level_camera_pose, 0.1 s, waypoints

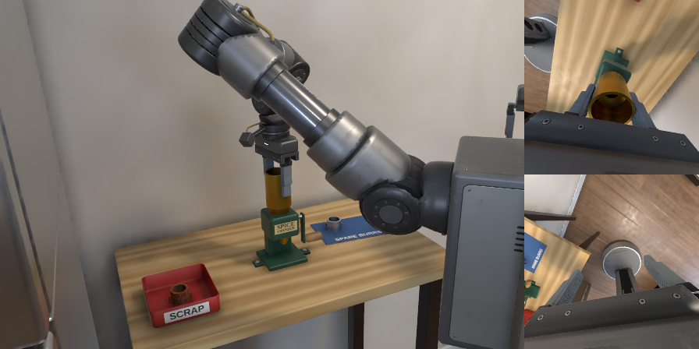R 566 323 956, 0 100 0, 91 0 -41, 110. L 13 408 1010, 0 100 0, -51 0 86, 58. Camera 1436, -2 35 94, 100 6 0
R641581489500600500591500459110 L503602502500600500449500586058

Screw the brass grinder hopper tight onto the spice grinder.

L503602502500600500501500600048
